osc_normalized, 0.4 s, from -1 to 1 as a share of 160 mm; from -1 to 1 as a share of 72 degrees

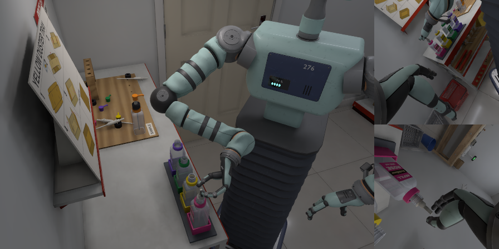R 447 -131 209, 72 -67 -19, 66 74 -9, 17, tips 13 24 104, 18 54 106, 4 54 106. L 337 211 182, 0 0 -100, -50 87 0, 81, tips 13 10 103, 18 -89 104, 3 -90 105. Base. Camera 906 49 879, -68 -35 -65, -47 89 1

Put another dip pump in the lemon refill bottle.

[0.001, -0.001, 0.063, 0.158, 0.157, -0.013, 0.57, 0.000, 0.000, 0.000, 0.000, 0.000, 0.000, 0.000, 0.000, 0.000, 0.000, 0.000, 0.000, 0.000, 0.000, 0.000, -1.00, 0.000, 0.000, 0.000, 0.000, 0.000, 0.000, 0.000, 0.000, 0.000, 0.000, 0.000, 0.000]
